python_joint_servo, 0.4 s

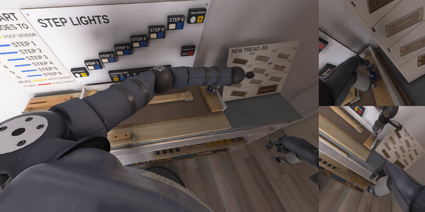R joints 64 93 -83 130 73 -38 9, 397 -314 993, 0 0 -100, 84 55 0, 8, tips 15 30 125, 15 63 126, 6 43 74, -10 40 66, -21 39 59. L joints 74 -7 -86 48 37 -85 94, 668 -32 951, 0 -1 -100, -82 -57 0, 24, tips 15 -28 124, 23 -65 125, 7 -67 125, -10 -43 56, -22 -42 51. Torso joints 770. Base. Head 26 56. Camera 114 31 1469, 50 25 -83, 44 -90 0
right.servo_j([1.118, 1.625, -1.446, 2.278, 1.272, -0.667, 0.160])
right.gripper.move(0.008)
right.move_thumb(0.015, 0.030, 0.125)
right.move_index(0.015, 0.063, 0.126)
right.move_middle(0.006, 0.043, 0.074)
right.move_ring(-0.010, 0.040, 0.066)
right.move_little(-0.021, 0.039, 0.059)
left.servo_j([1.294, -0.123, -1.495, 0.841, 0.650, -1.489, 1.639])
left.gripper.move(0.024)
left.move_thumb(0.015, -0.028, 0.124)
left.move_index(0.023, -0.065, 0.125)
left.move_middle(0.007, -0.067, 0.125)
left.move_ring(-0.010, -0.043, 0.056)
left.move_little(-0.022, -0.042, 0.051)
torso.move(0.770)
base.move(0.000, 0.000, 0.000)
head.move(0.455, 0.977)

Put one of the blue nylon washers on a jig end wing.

right.move_index(0.015, 0.064, 0.126)
right.move_ring(-0.010, 0.040, 0.065)
right.move_little(-0.021, 0.040, 0.059)
left.servo_j([1.275, -0.131, -1.501, 0.820, 0.636, -1.469, 1.642])
left.gripper.move(0.009)
left.move_thumb(0.015, -0.031, 0.124)
left.move_index(0.023, -0.064, 0.125)
left.move_middle(0.007, -0.066, 0.125)
left.move_ring(-0.010, -0.043, 0.055)
left.move_little(-0.021, -0.041, 0.052)
head.move(0.452, 0.978)
